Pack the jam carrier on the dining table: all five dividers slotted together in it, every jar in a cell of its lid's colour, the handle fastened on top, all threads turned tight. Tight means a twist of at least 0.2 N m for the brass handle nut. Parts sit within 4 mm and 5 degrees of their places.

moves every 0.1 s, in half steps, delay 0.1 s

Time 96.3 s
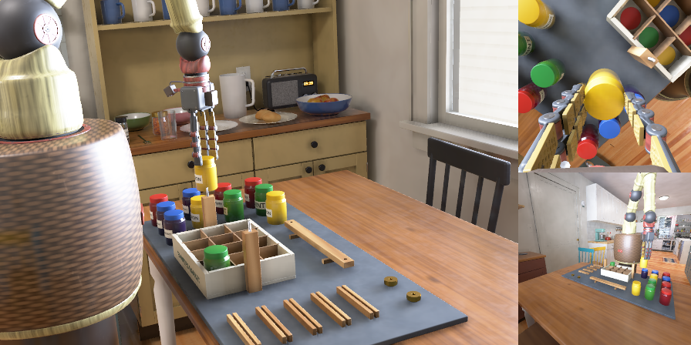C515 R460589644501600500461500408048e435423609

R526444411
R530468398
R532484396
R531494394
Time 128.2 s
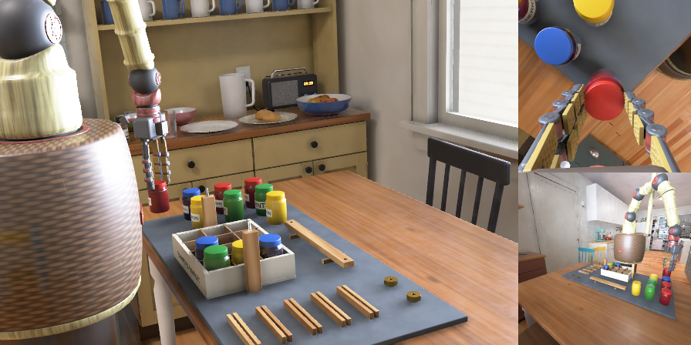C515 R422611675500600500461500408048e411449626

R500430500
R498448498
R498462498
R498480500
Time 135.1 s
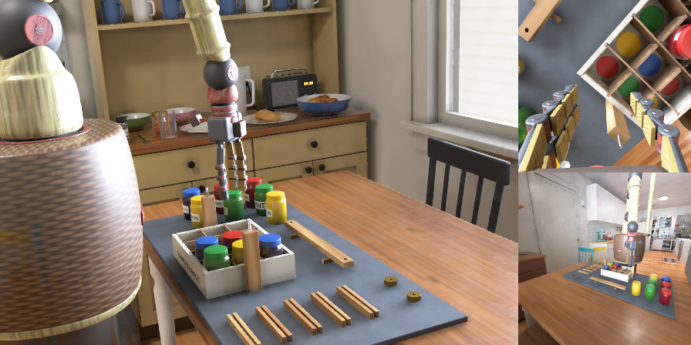C515 R477607625501600498461499408065e447440598

R495498609
R495498609
R495498609
R496504607
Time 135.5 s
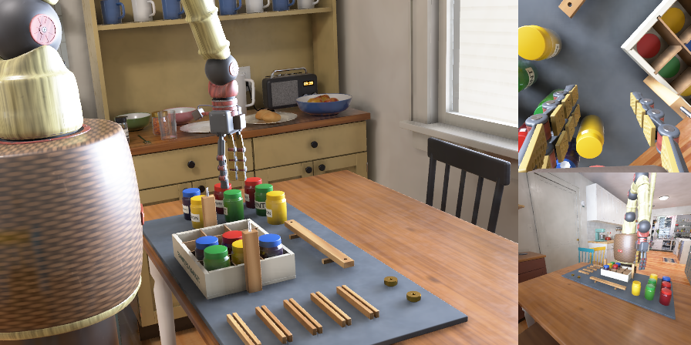C515 R476607648501600498461499408065e443446609

R497510601
R498520583
R498526560504500501500
R498526532
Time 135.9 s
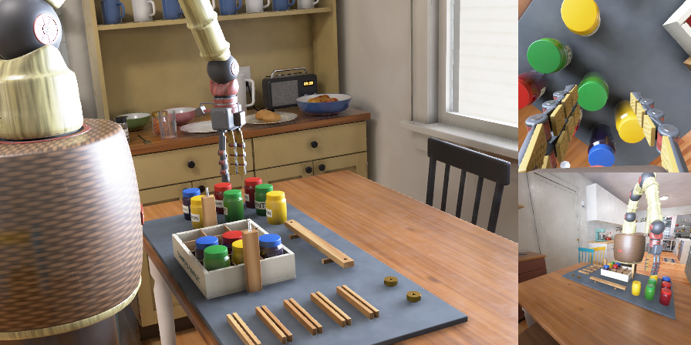C515 R476610670501600498461499408065e441454620

R498518512
R498508500
hold
hold
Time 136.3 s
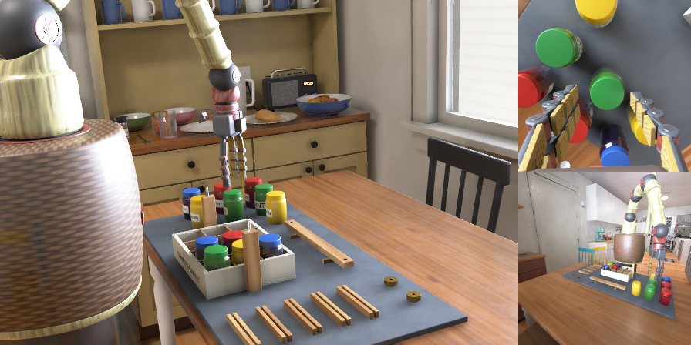C515 R475615674500600499461500408065e442459623

hold
hold
R497506495
R495516495
R493528493
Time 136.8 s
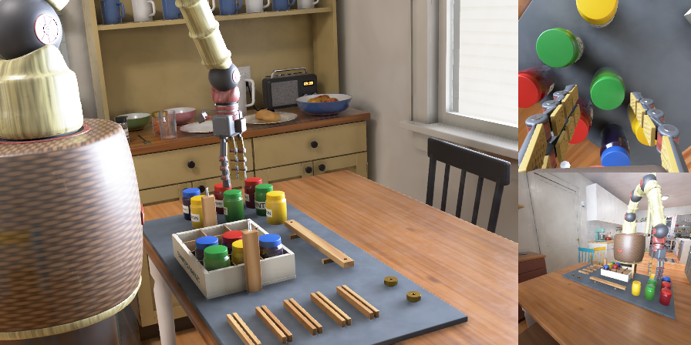C515 R475615674501600500461500408065e442459623

R495532495
R495530495
R498516498
R498506498
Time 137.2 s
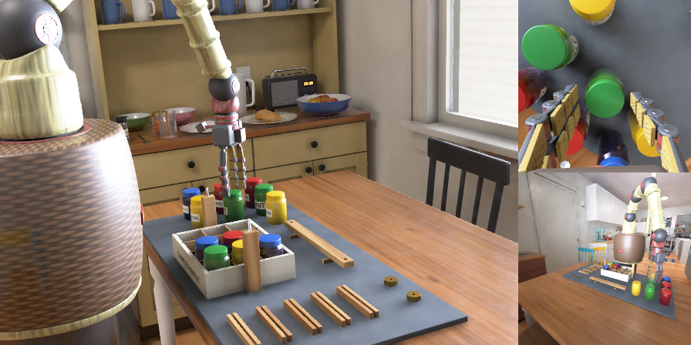C515 R475622674500600500461500408065e443464625

hold
hold
R498494498500500500480
R498496498
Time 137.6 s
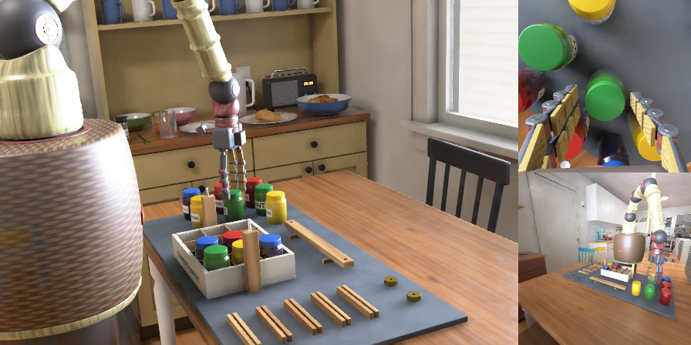C515 R475623674500600500461500408065e443465625

hold
hold
hold
hold
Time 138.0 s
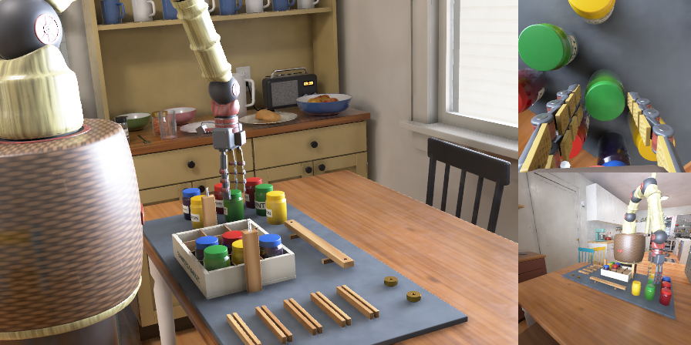C515 R475623674500600500461500408054e443465625

hold
hold
hold
R498496498500500500496
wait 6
R498484498
R498470498
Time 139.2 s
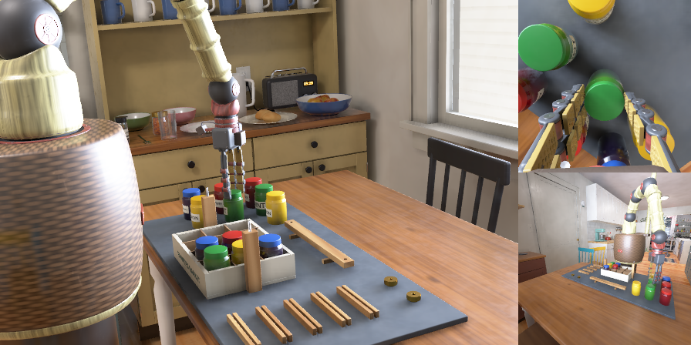C515 R474623673500600500461500408048e443465625

R500450500
R498436498
R498428498
R498430498
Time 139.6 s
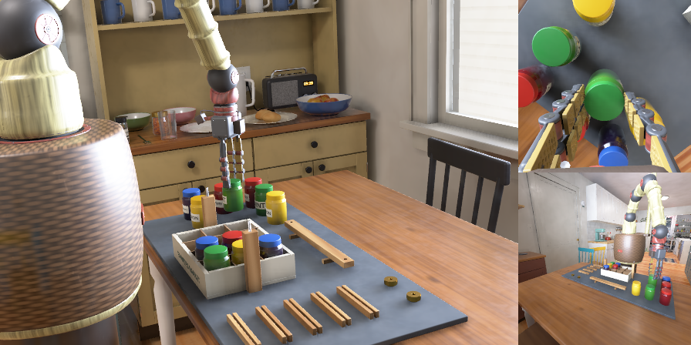C515 R475613674500600500461500408048e442459623

R498448498
R500464500
R498482498
hold
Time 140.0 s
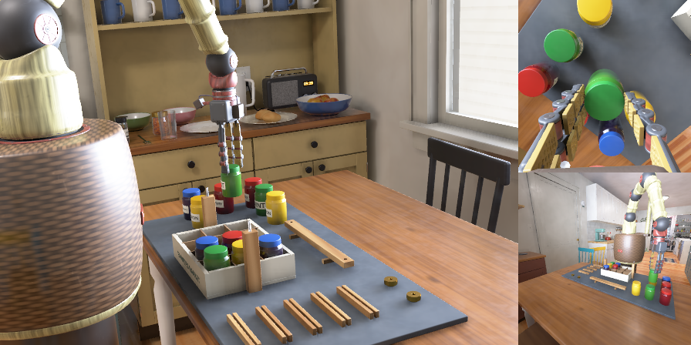C515 R475604674500600499461500408048e440451620

hold
R501494480
R505494460
R512494431
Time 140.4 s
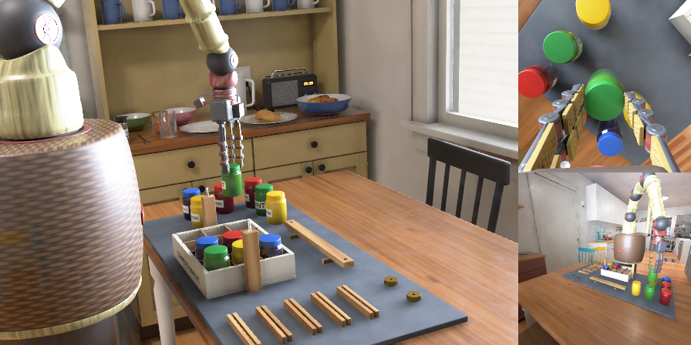C515 R475604672500600499461500408048e440450619

R518494408
R521494394
R521494390
R521494390
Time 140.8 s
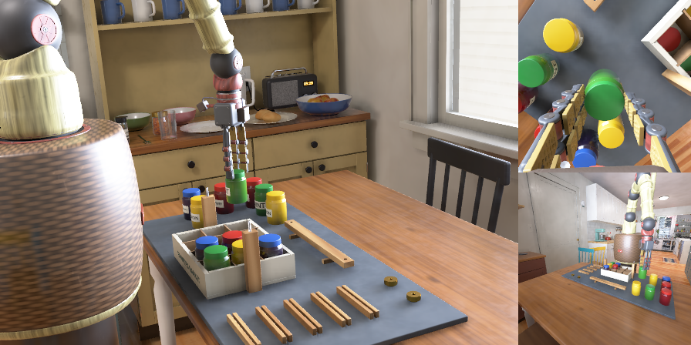C515 R479604653500600500461500408048e443445610

R519496390
R521496392
R521496390
R521494390
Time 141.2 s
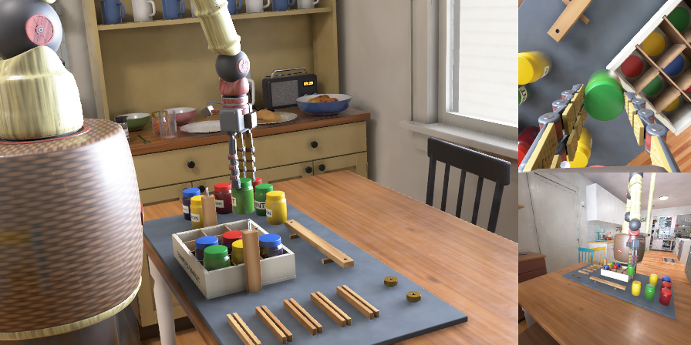C515 R484604631500600500461500408048e448441599

R521494390
R521494390
R521496392
R520496400
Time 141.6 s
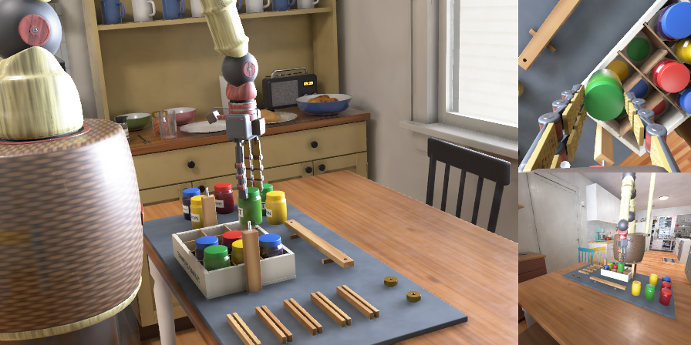C515 R489604608500600500461500408048e453438587

R516496409
R514498429
R511504451
R504510474
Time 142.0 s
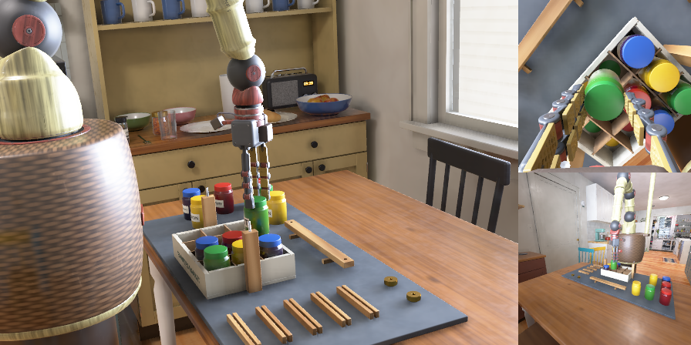C515 R492604591500600500461500408048e457437576

R502512490
R498506498
hold
hold
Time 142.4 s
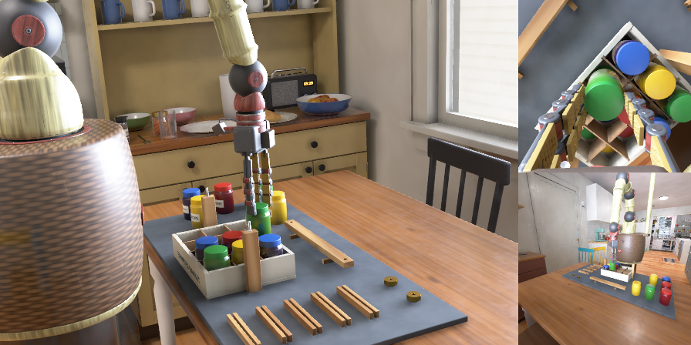C515 R493607590500600499461499408048e459439575

hold
R499502496
R499508496500500498500
R499514496
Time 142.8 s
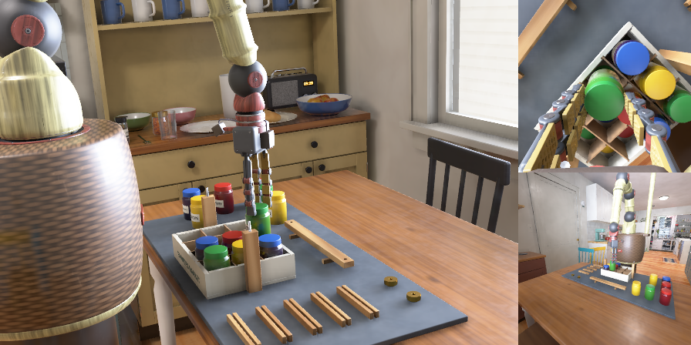C515 R493607589500600499461500408048e459439575

R498520498
R498528498
R498534498
R498534498
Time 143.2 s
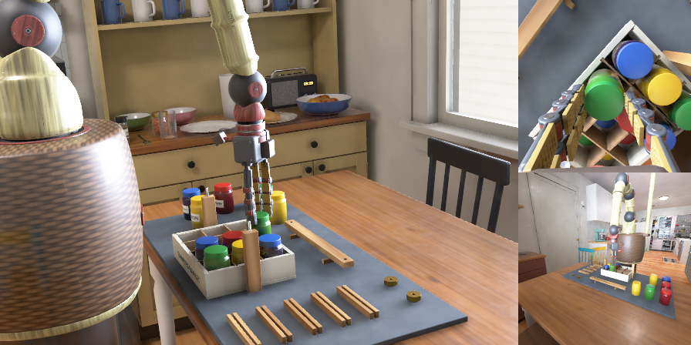C515 R493613589501600499461500408048e462443576

R498532498
R498522498
R498516498500500500510
R498506498500500500509
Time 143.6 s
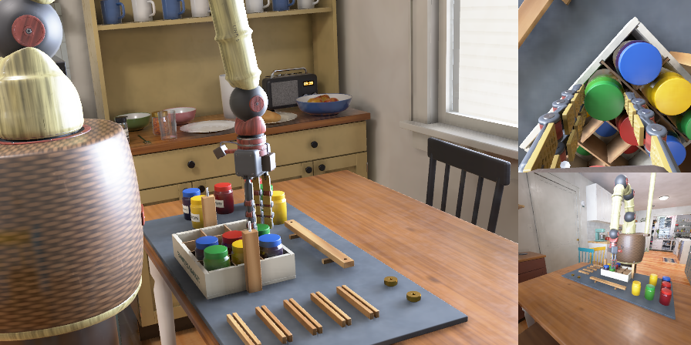C515 R493620589501600499461500408048e465449578

hold
hold
hold
hold
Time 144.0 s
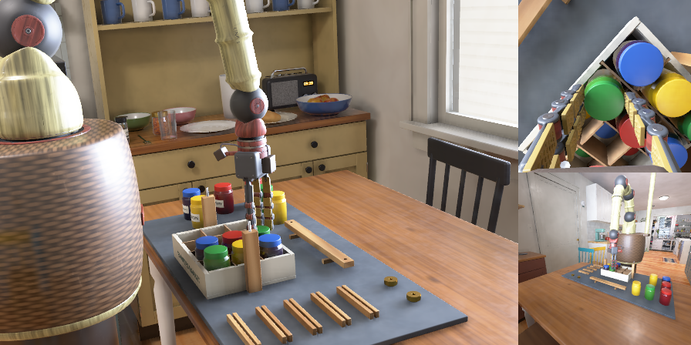C515 R493621589501600499461500408053e466450578

hold
hold
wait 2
R498482498
R498468502502500498508
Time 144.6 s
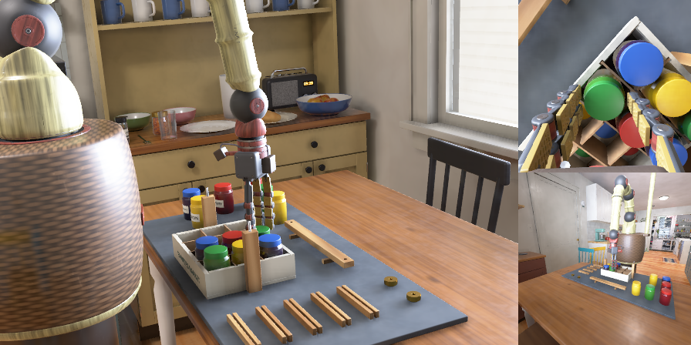C515 R493621589501600499461500408058e466450578

R496464513
R489472530500500500500
R483482562
R479490588
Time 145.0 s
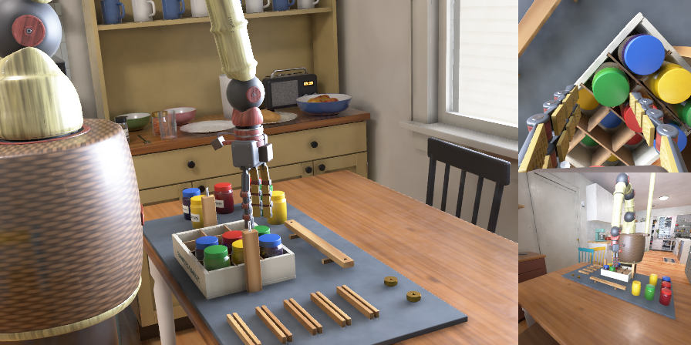C515 R491615594501600500461500408066e462446579

R472496601
R472496605
R471496607
R471496607
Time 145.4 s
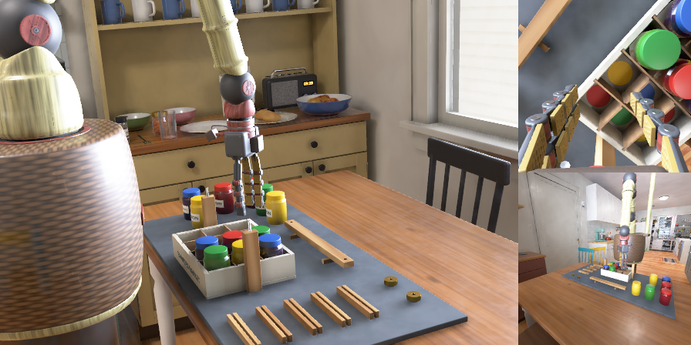C515 R486614615501600499461499408066e456446592

R472498605
R473496607
R471498607
R471498607
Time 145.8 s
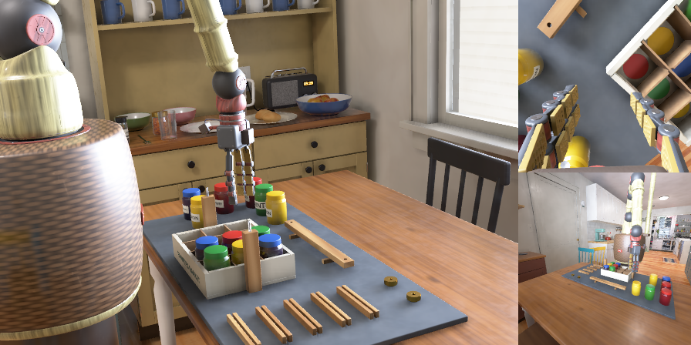C515 R480614637501600499461499408066e450449604

R471498607
R471496607
R473496607
R472496605502500502500
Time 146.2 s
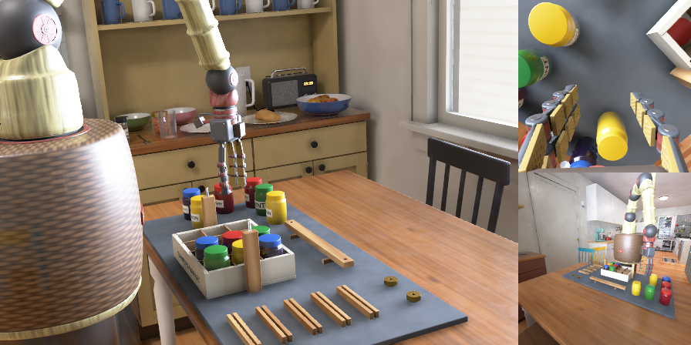C515 R475615660501600499461499408066e443453616

R472496605
R472496603
R477496587
R482496570
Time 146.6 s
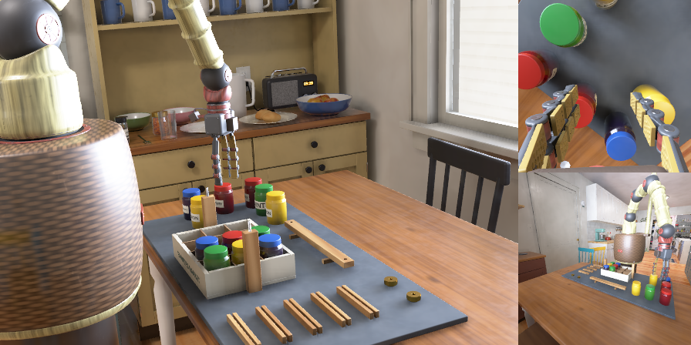C515 R469615682500600499461499408066e438460626

R488494547
R491496527
hold
hold
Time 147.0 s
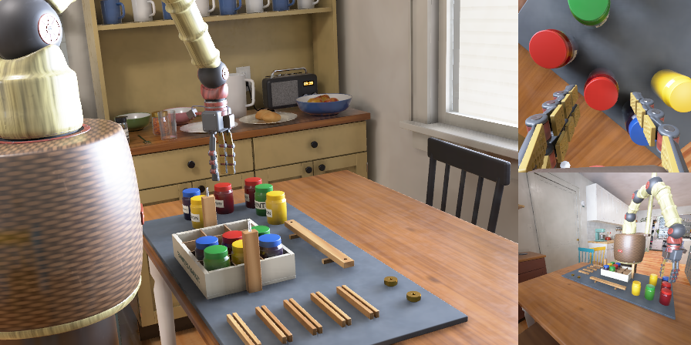C515 R467615691500600499461499408066e435464630

R498496498
hold
R498498500
R498506500
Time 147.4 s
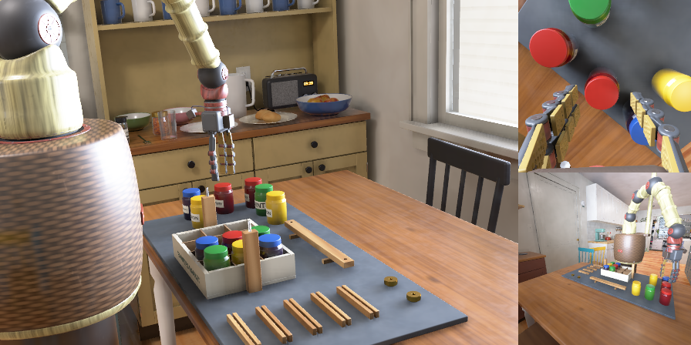C515 R467615692500600499461500408066e435464631

R500516502
R500528502
R500532502
R498528500
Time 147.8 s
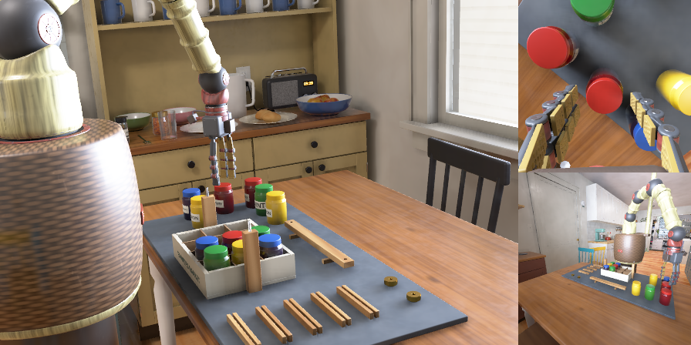C515 R467620692500600499461499408066e436467632

R498516500
hold
hold
hold
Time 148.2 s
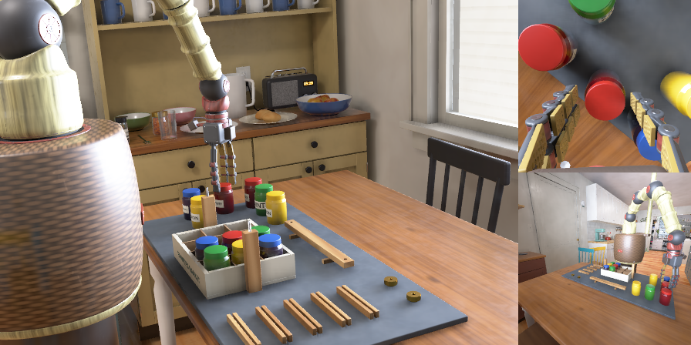C515 R467623693500600499461500408066e436471633

R498496498502500500480
hold
R498498498
hold
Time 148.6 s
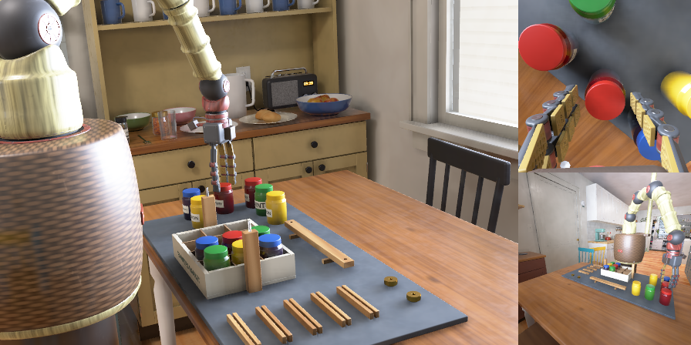C515 R467623693500600500461500408063e436471633

hold
hold
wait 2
R500496498500500500496
R500494498
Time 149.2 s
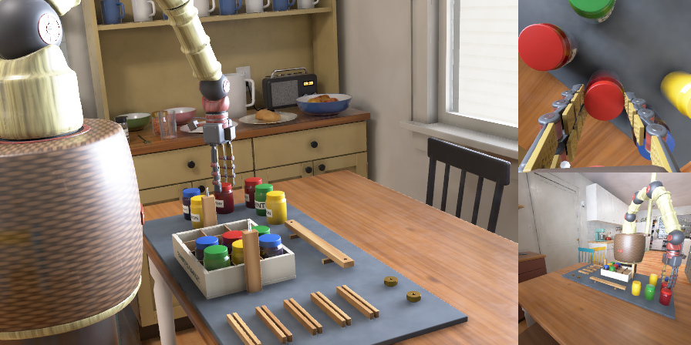C515 R467623693500600500461500408049e436471633

R498484498
R498470498
R498448498
R498430498
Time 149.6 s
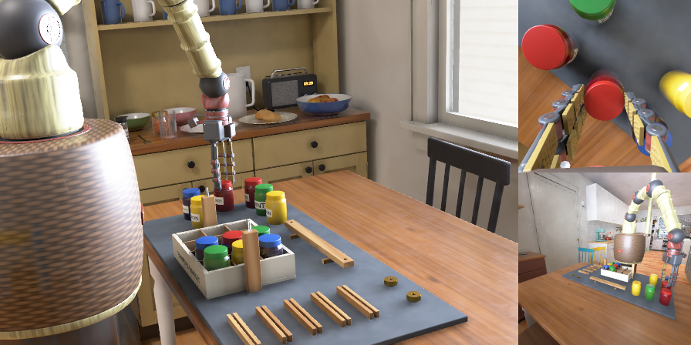C515 R467620693500600500461500408048e436469632

R498420498
R498420498
R498424498
R498430500
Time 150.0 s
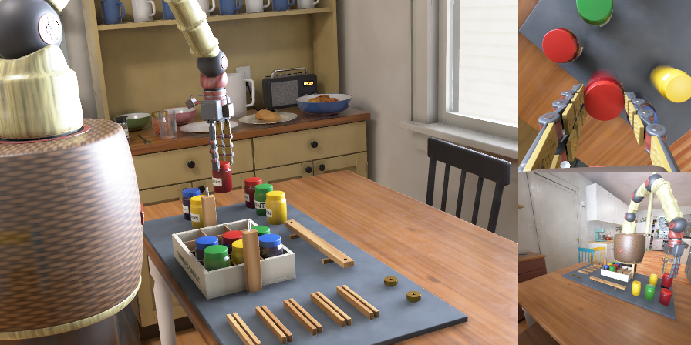C515 R467605693500600500461500408048e434459629

R498446500
R498462498
R498480498
hold
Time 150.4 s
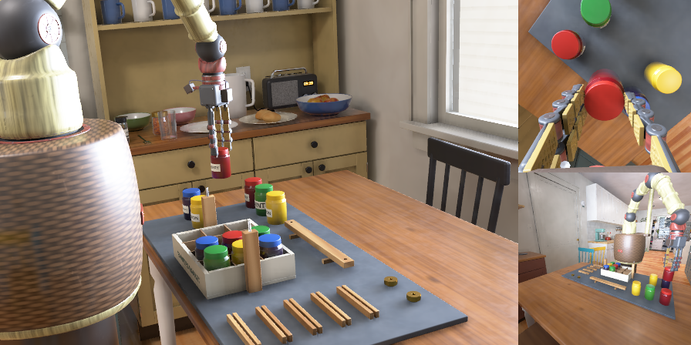C515 R467596693500600500461500408048e433452626

hold
hold
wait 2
R499492496
hold
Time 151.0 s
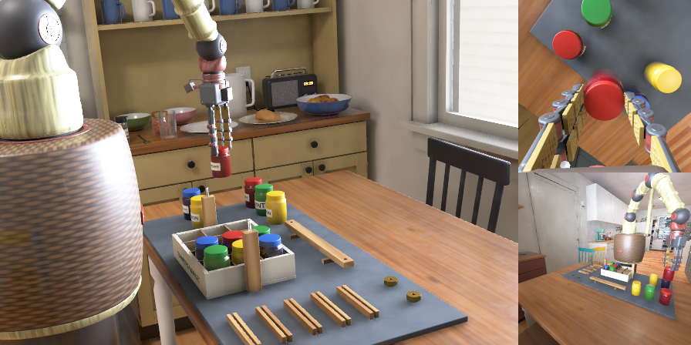C515 R467596693500600500461500408048e433451625

hold
hold
hold
R497476495
R497452491
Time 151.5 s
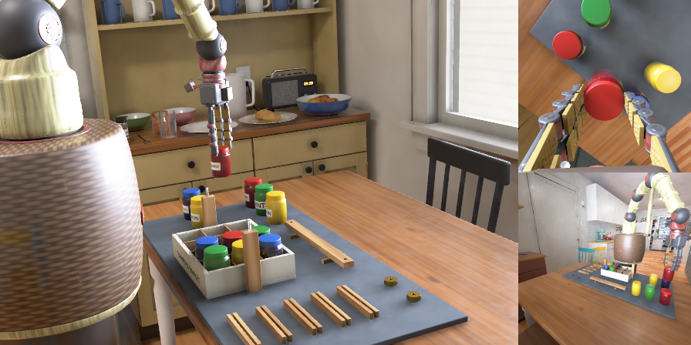C515 R467595693500600500461500408048e433451625

R497424473
R493414446
R490424417
R488446396
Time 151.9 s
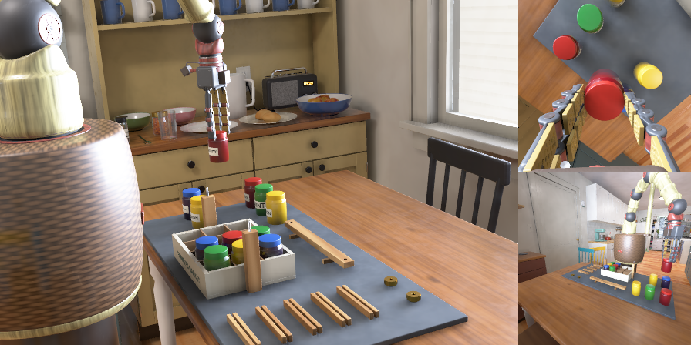C515 R466581686500600501461501408048e430440618

R488474382
R488488382
R488496380
R488496380
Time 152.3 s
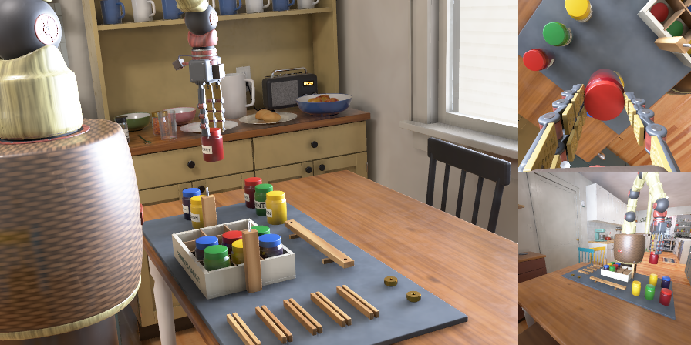C515 R464577662500600501461501408048e428428604

R487496378
R485496378
R487494380
R488494380
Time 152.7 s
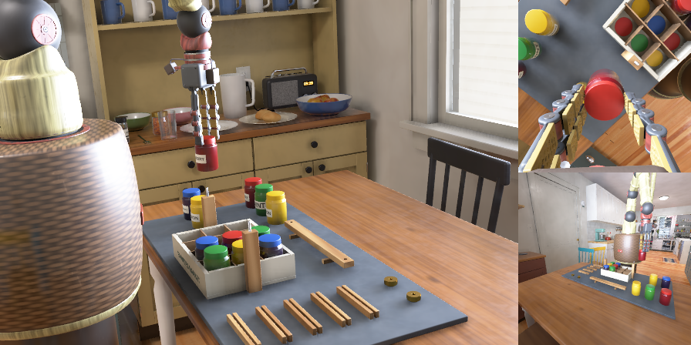C515 R462577638500600501461501408048e426421591

R488496380
R488498380
R488506380
R488520384
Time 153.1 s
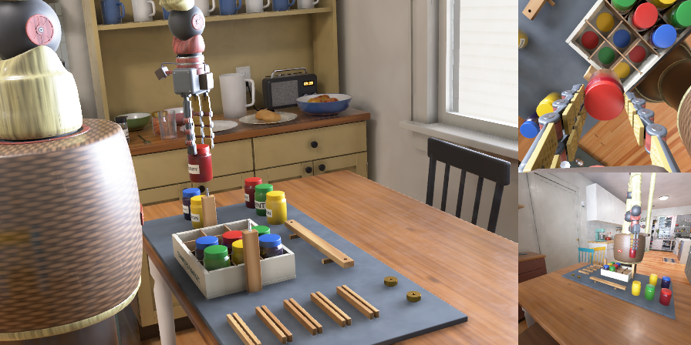C515 R460577614500600501461501408048e424416578

R489546399
R490570417
R493588446
R497592469
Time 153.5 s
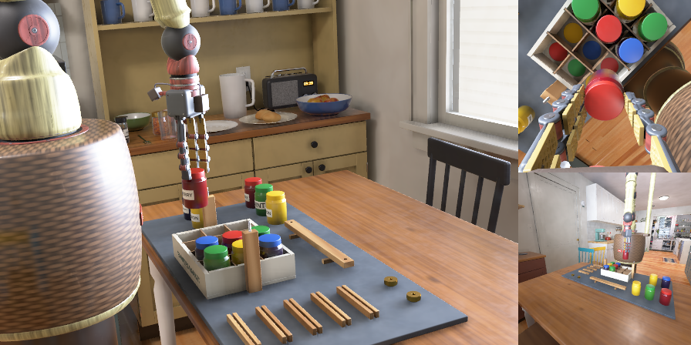C515 R458588594500600501461500408048e429418573

R498580486
R497560493
R496538497
R496522497
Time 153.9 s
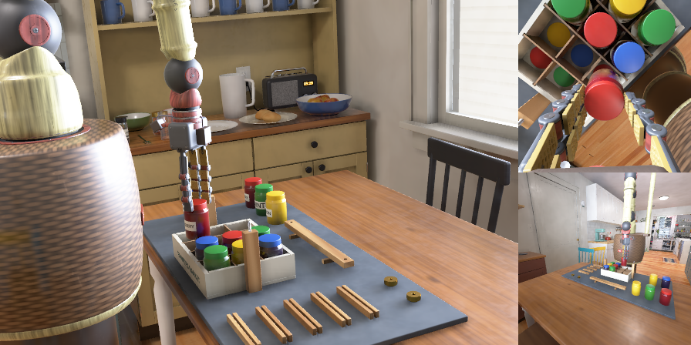C515 R458604592500600500461500408048e440431579

R498508498
hold
hold
hold
hold
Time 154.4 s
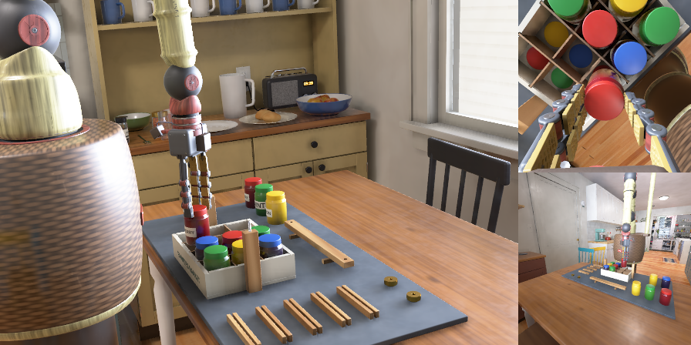C515 R458606592500600500461500408048e443434581

hold
R500496500
hold
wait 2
R498502498500500498500
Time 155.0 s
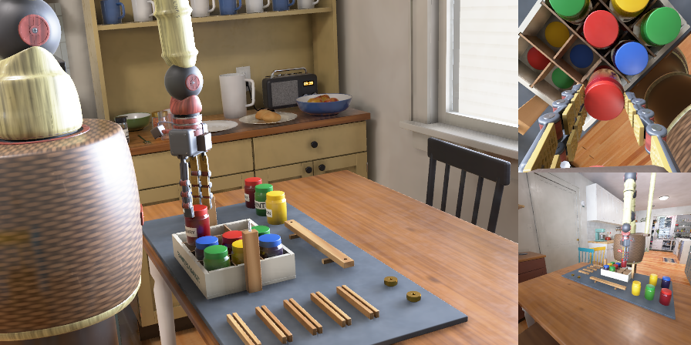C515 R458606592500600500461500408048e443434581

R498510500
R498518500
R498520500
R498528498
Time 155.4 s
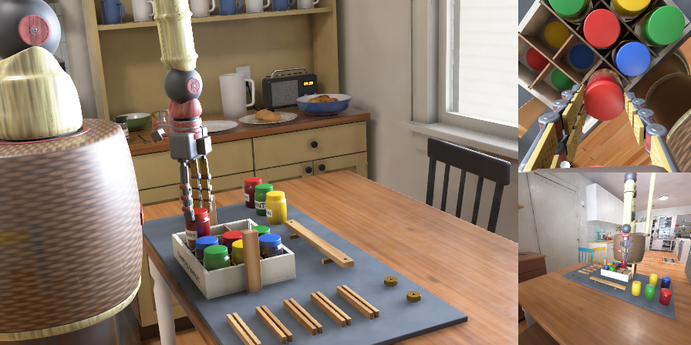C515 R458609592501600500461500408048e443437582

R498534498
R498536498500500498500
R498532498
R497522495
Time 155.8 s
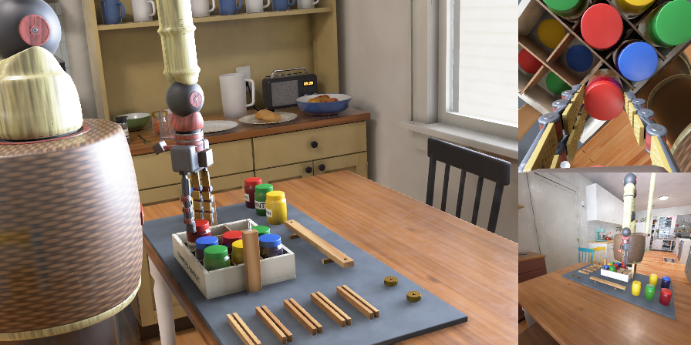C515 R458617593501600500461500408048e445444584

R496514497500500498510
R500506498500500500509
hold
hold
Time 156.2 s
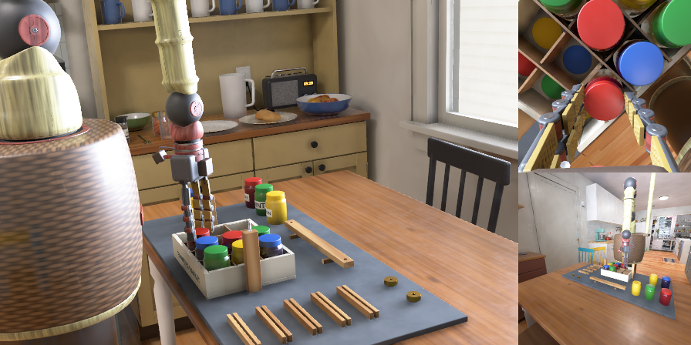C515 R458621592501600500461500408049e443448582

hold
hold
hold
hold
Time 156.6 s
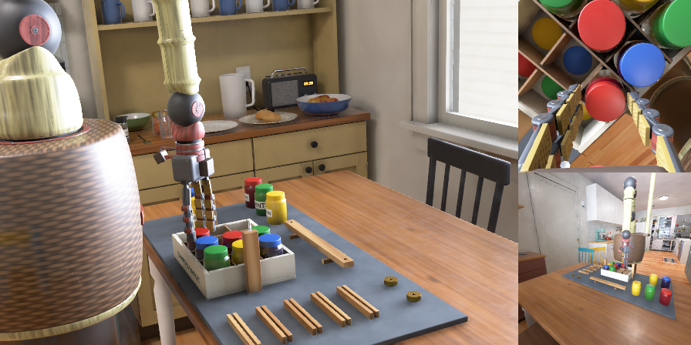C515 R458621592501600500461500408058e444448583

hold
R498480498
R498458500502500498508
R497426506
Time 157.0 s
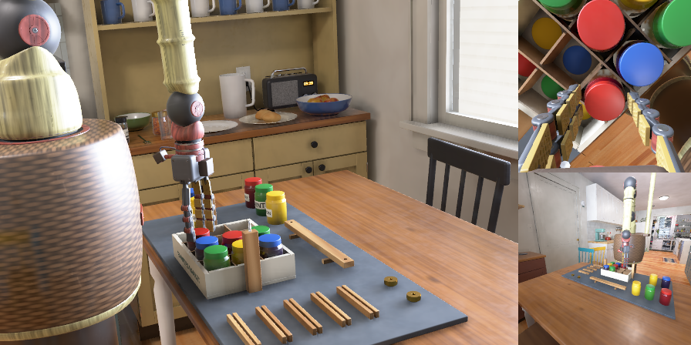C515 R458620592501600500461500408058e444447582

R495408515500500500500
R493404541
R488418567
R486444591
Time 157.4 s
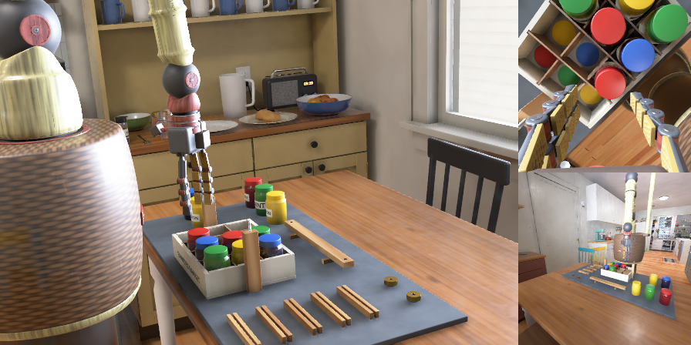C515 R458603596502600501461501408066e436433580

R484466605
R485484611
R484494613
R483498611502500502500
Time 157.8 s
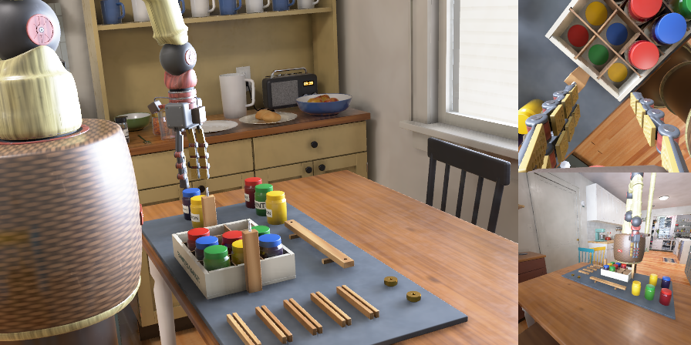C515 R455595617502600500461500408066e428429587

R481498610502500502500
R480498612
R480498612
R482498613
